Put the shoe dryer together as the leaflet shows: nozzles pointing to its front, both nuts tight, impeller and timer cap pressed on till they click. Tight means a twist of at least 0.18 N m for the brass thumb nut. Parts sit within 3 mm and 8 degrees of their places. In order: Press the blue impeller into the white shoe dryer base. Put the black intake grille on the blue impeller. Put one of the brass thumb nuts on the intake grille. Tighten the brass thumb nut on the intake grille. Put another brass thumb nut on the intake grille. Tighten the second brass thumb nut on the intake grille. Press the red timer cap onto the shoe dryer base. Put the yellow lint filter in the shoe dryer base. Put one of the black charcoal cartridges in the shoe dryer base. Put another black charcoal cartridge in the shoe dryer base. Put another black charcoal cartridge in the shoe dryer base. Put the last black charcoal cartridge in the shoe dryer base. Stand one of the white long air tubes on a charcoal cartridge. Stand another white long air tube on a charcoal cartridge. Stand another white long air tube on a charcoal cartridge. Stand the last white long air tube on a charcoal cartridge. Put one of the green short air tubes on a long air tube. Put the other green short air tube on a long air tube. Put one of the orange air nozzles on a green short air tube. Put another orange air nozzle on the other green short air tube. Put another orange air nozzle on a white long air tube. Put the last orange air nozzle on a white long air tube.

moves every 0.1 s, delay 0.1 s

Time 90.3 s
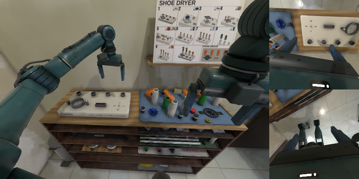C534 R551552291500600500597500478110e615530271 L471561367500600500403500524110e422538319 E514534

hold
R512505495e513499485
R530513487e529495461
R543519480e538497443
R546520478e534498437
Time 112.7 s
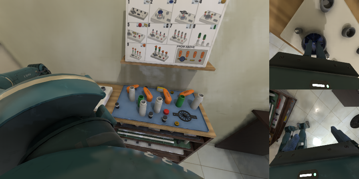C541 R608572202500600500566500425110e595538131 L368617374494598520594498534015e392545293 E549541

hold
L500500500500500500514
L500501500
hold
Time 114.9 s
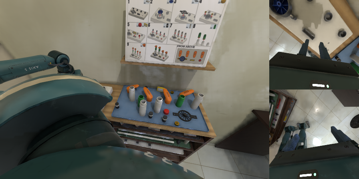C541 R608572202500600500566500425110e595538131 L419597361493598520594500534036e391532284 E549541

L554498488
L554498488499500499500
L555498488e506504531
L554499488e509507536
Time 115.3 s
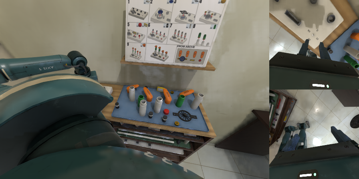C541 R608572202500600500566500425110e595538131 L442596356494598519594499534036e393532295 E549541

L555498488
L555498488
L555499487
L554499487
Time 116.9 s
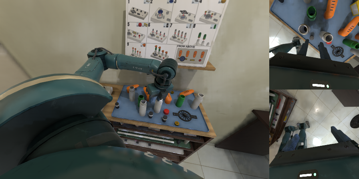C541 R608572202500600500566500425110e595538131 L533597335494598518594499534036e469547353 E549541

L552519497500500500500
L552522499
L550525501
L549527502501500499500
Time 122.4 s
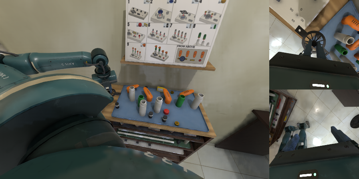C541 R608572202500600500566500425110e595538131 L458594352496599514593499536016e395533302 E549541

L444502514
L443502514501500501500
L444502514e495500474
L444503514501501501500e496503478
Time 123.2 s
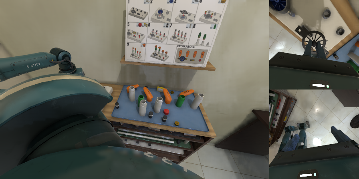C541 R608572202500600500566500425110e595538131 L410596364495599516593499536016e391532283 E549541

L445505514502501501500e499508500
Re500500500 L445506514
L445508514
L448512513501500501500
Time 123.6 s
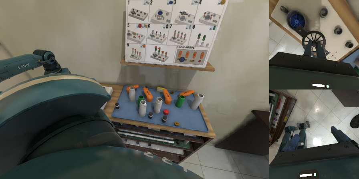C541 R608572202500600500566500425110e595538131 L387598370495598518594498535016e391537285 E549541

L452515513
L464518510
L478517507
L491510504
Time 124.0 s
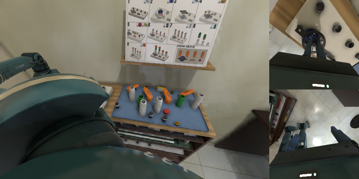C541 R608572202500600500566500425110e595538131 L370604374494598519594499535016e392539291 E549541

hold
L500500500
hold
hold
hold
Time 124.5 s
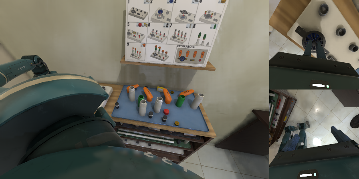C541 R608572202500600500566500425110e595538131 L368606375494598519594499535016e392541293 E549541

L501500500501501500500
L501502499501503500500
L500504499
L500506499
L500508500
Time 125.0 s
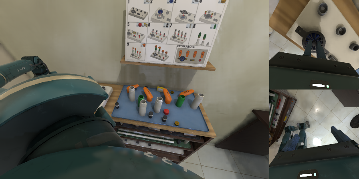C541 R608572202500600500566500425110e595538131 L368607375494598520595499532016e392541292 E549541

L500508500
L500508500
L500507500
L500506500
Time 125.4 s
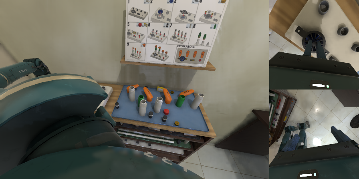C541 R608572202500600500566500425110e595538131 L368611374494598520595499533016e392542292 E549541

hold
L500504500
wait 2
L501502501500500500515
L501501501500500500513
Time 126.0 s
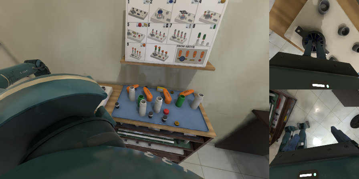C541 R608572202500600500566500425110e594538131 L368611375494598521595499533016e392543292 E549541

hold
hold
hold
hold
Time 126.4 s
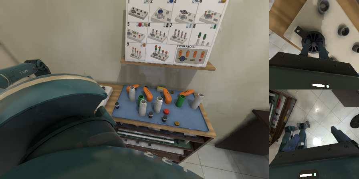C541 R608572202500600500566500425110e595538131 L368611375494598521595499533029e392542292 E549541

hold
L500490499
L501481498
L506479496e498493492
L514483494499501499517
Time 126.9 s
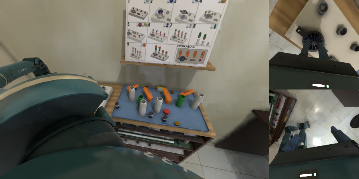C541 R608572202500600500566500425110e595538131 L368606374494598521595499533029e392540290 E549541

L529487489498503499500
L542491485497504499500
L551495483497504499500e498492484
L555498482496504499500e499493488
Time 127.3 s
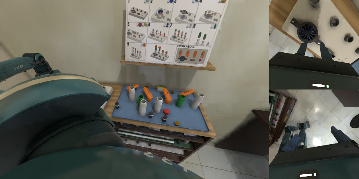C541 R608572202500600500566500425110e595538131 L382601369496598518596499529046e391536284 E549541

L555500482496504499500e499495490
L555501482496504498500
L556501482496504498500
L556502481496505499500
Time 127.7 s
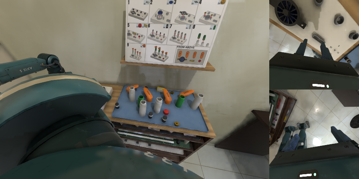C541 R608573202500600500566500425110e594538131 L405602361498599513597499523046e391534281 E549541

L556501482496505499500e501497507
L555501482496504499500e502501513
L555502483496504499500e503502519
L555502483496505499500e503500522
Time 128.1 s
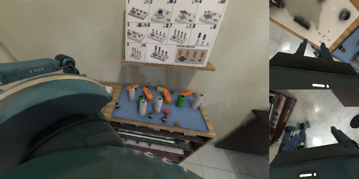C541 R608572202500600500566500425110e595538131 L428601353499600508599500517046e391532286 E549541

L555502482496505499500e505501527
L556502482496504499500e508503534
L556502482496504499500e510505538
L554502483496504499500e515506542
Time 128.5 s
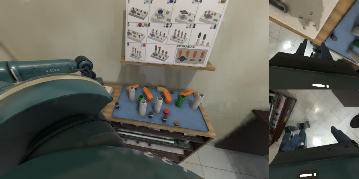C541 R608572202500600500566500425110e595538131 L449602347500600503599500511046e393533296 E549541

L555501482496504499500e520507546
L555501481496504499500e523509547
L555501480497505499500
L554502479498505500500
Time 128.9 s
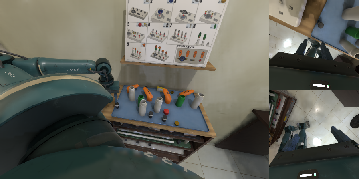C541 R608572202500600500566500425110e595538131 L471603339501600497600499506046e401536314 E549541

L553502479498504500500
L555502480499504499500
L555503482499504499500
L555504483500504499500
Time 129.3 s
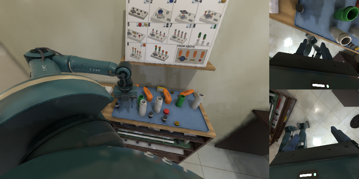C541 R608572202500600500566500425110e595538131 L497603329501600495600499498046e424541340 E549541

L556505485500504500500e565509533
L556505487501503500500
L557506489501503499500
L556507489501503499500
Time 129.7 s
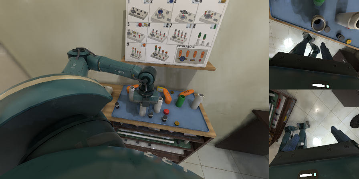C541 R608572202500600500566500425110e595538131 L517605324500600495600500494046e445544350 E549541

L556508492501504499500
L555510494502504499500
L554514496502503499500
L552519498502503499500
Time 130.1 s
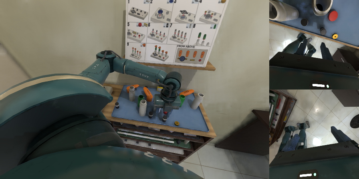C541 R608572202500600500566500425110e595538131 L541609320500600497599499489046e472549352 E549541

L547525501502504499500
L539530503501504499500
L526529504
L513523504501501499500
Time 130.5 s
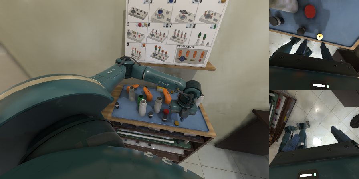C541 R608572202500600500566500425110e595538131 L560618320500600499599499484046e491554348 E549541

L504514504
L501505502
hold
hold
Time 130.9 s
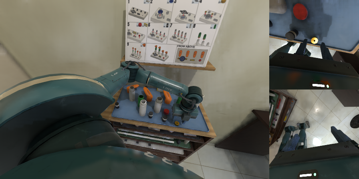C541 R608572202500600500566500425110e595538131 L564625320501600499599499483046e494557347 E549541

L500508501500501500500e502500499
L501516501
L501517500
L500512500
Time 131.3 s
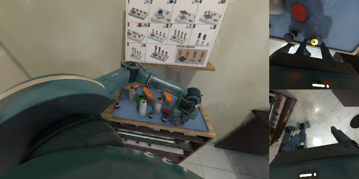C541 R608572202500600500566500425110e595538131 L564629321501600500598499482046e494559346 E549541

L500506500
hold
hold
L499500500500500500472
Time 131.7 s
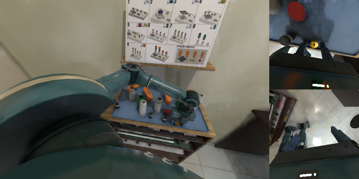C541 R608572202500600500566500425110e595538131 L564631321501600499598499482046e494560346 E549541

hold
L500500500
hold
hold
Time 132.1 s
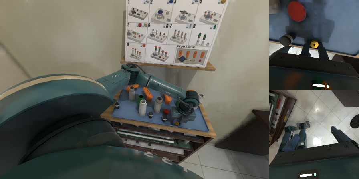C541 R608572202500600500566500425110e595538131 L564631321501600499598499482025e494560346 E549541

hold
hold
L500500500500500500490
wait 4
L500491500
L498481500500498500500
L491471500500494500500
